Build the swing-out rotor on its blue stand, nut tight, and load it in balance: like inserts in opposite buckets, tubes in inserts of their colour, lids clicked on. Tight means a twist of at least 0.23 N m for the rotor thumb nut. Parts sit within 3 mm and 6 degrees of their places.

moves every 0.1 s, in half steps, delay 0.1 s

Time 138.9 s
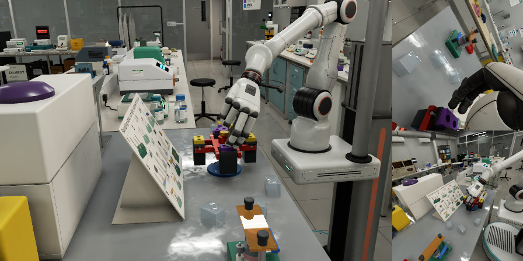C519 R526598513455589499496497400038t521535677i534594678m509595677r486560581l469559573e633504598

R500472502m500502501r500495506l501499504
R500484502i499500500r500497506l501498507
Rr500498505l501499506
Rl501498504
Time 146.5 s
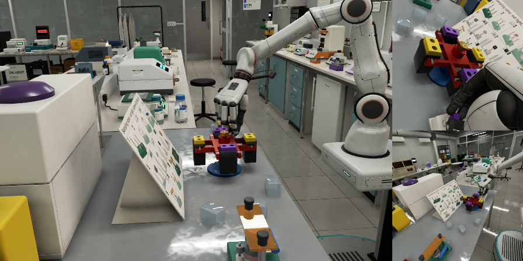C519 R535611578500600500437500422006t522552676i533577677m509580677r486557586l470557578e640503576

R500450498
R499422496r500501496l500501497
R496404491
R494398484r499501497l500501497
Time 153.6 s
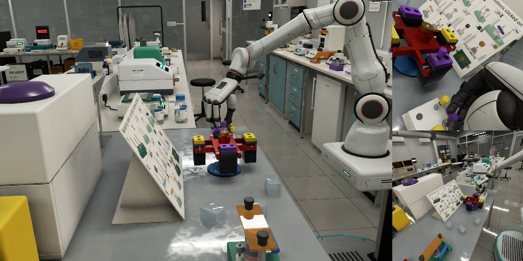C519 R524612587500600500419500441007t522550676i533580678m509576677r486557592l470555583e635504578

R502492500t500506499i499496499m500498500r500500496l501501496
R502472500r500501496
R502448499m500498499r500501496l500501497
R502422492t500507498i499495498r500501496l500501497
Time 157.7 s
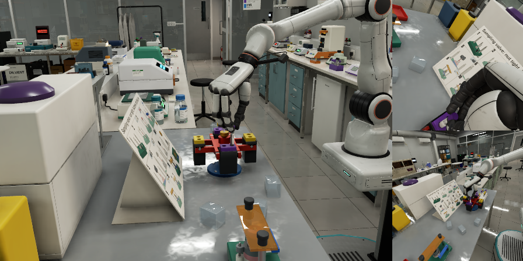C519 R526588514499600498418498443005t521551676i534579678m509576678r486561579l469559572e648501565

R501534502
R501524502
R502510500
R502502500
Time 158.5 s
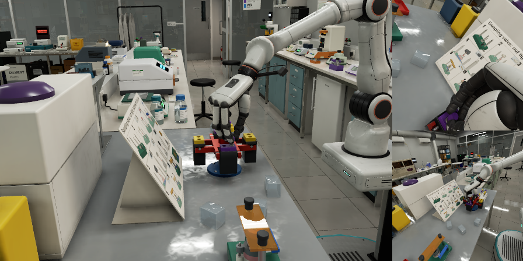C519 R526597514499600498418498443005t521551676i534579678m509576677r486561579l469559572e646501565

Rt500499500i500501500m500501500
Rt500499500i500501500m500502500
Rt500498500i500502500m500502500
Rt500498500i500502500m500503500
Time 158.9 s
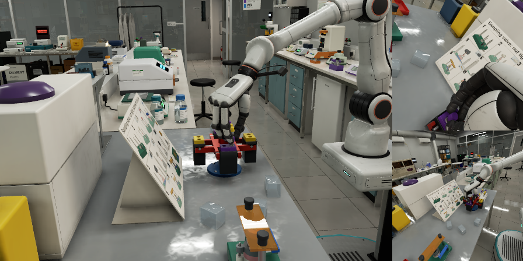C519 R526597514499600498418498443009t521549676i534581678m509577678r486561579l469559572e646501565

Rt500497500i500503500m500504500
Ri500504500m500506500r500499502l500499502
Rt500499500m500506500r500495505l500499505
R502494500i499503500m500506500r500497508l501498505
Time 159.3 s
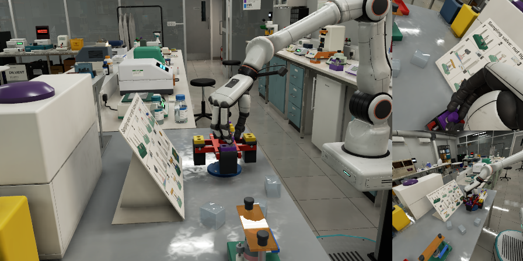C519 R526597514499600498418498443016t521546676i534585678m509583678r486560581l468559574e646501565

R501476502t500497500i499503500m500506500r500499505l501498507
R501452506i500503500r500500503l501498506
R501430523500506500500r500500503l500500504
R500422543500510498500l501500503
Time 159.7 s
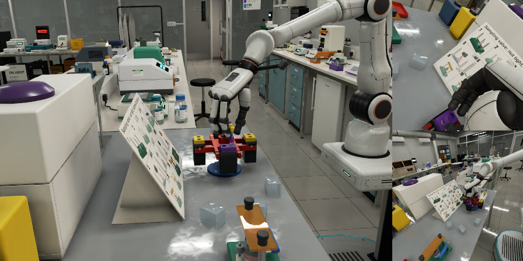C519 R526588516499600498417498445024t521544676i534589678m509589678r486557588l469556582e649501566

R500436570500514498500r500500503
R499458590500520498500r500500503
R498474600500522498500r500500503l500499501
R497484604502522499500r500500503
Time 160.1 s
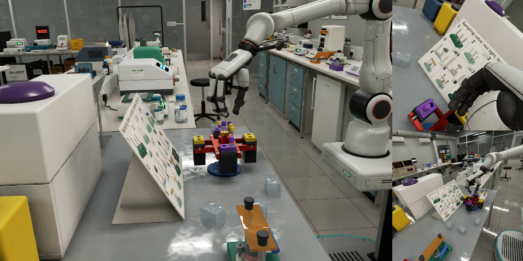C519 R526578531499600498411498455025t521544676i534589678m509590678r486557592l470556584e654500567

R497494604502524499500
R497504606502524499500
R498522602504522499500l501500500
R497540596504522499500
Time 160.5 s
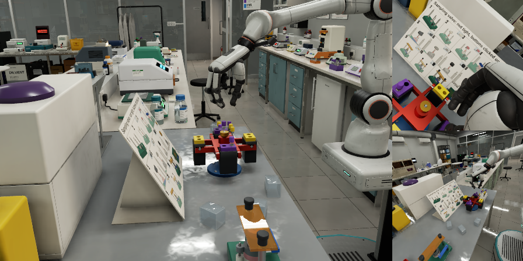C519 R525578556499600498404499472025t521544676i534589678m509590678r486557594l470555585e658500569

R499556588504520499500
R499568580504516499500
R498578567502514499500
R499578555502512500500
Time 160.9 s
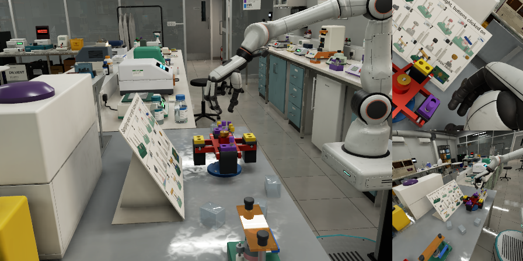C519 R525590571500600499401500484025t521544676i534589678m509590678r486557594l470555585e656500569

R502566535504508501500
R502548519504506501500
R502526507
hold
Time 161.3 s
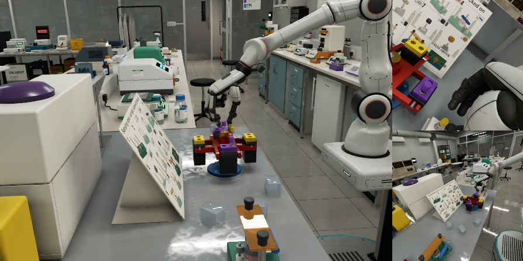C519 R524602578501600500401501489025t521544676i534589678m509590678r486557594l470555585e651500570

hold
hold
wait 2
R500500500
R500500498
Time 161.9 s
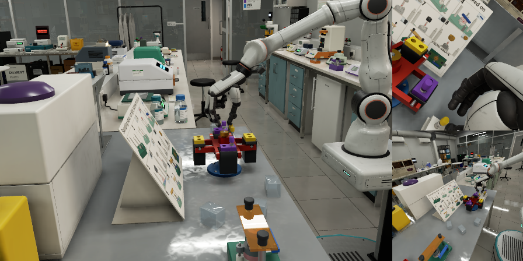C519 R524603578500600500401500489025t521544676i534589678m509590678r486557594l470555585e651500570

hold
hold
hold
R500516500t500503500i500495500m500496500
R500532498
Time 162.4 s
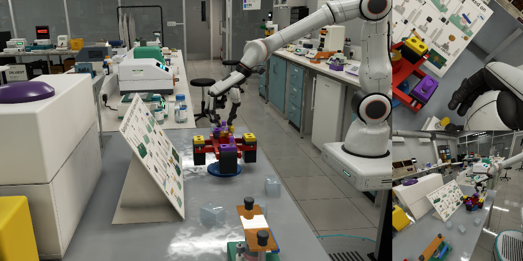C519 R524603577500600500401500489025t521544676i534589678m509590678r486557594l470555585e651500570

R501540496t500503501i500494500m500496501
R500532498t500503501i500494500m500496501
R502524500t500504500i500494500m500495500
R502512500t500506500i500494500m500494500
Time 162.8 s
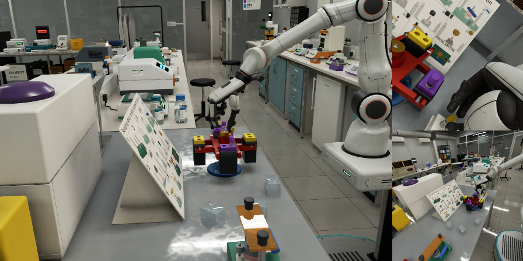C519 R524610577501600500401501489015t521547677i534582678m509585679r486557594l470555585e648501571

R502504500t500506500i500494500m500494500
Rt500501499i499498499m500499499
Rt501505498i499498499m500498498r500500499l500500499
Rt501511496i498496498m500496497r500500496l501500496
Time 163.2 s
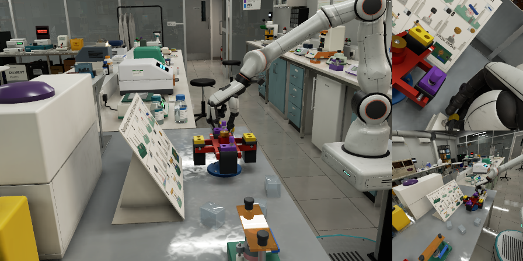C519 R524612577500600500401500489007t521550677i534577679m509580679r486557594l470555585e647501571

Rt501513496i499494498m500494497
Rr500500496l501501496
R502494500i499493498r500500496l501501496
R502474500r500500496
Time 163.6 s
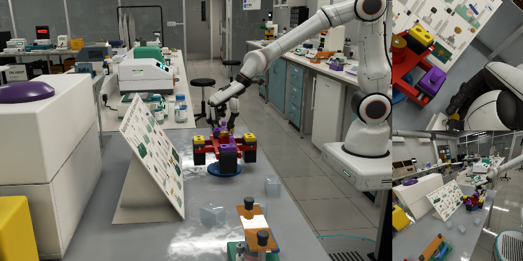C519 R524612577500600500401500489005t521552676i534577678m509580678r486557590l470556581e647501571

R500452500i498494498r500501496l500501497
R499428498r499501496l500501497
R498412493
R492402484r499501496l500501497
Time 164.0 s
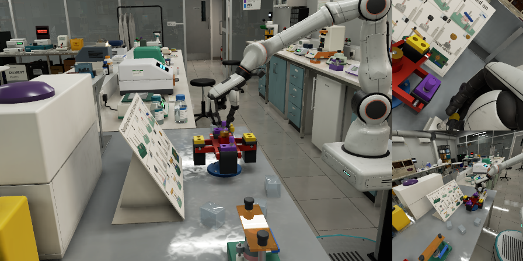C519 R524600576500600500401500490005t521552676i534576678m509580678r486557584l470557576e653500570

R484404472
R475412457
R468420445r500502499l500501499
R461440433498502500500
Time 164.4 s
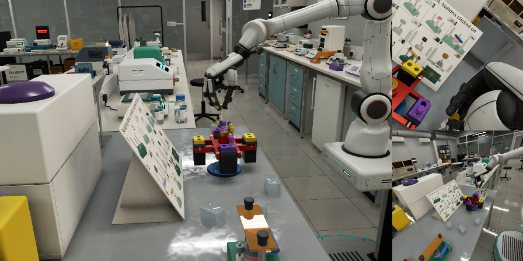C519 R521583571500600501401500490005t521552676i534576678m509580678r486558581l469558573e654500569

R457458424
R452482416r500502499
R450502416500502500500
R452518418
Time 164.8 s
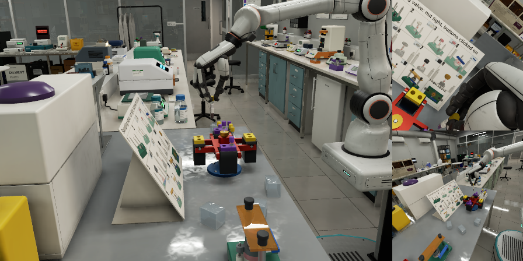C519 R510573553501600500400501491005t521552676i534576678m509580678r486561580l469559573e643502567

R459524424
R468524443
R478518462
R490510481497502503500
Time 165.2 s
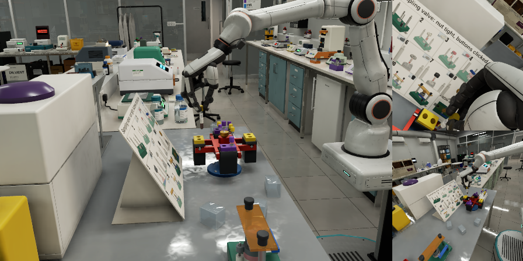C519 R502578539501600501400501492005t521552676i534576678m509580678r486561580l469559573e635504564

hold
R503498503500500502500
hold
hold
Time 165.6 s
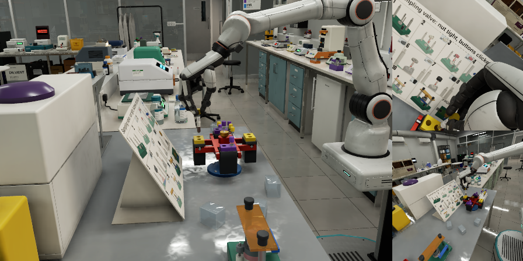C519 R500579536500600500400500492005t521552676i534576678m509580678r486561580l469559573e634504563

hold
hold
hold
R503496503
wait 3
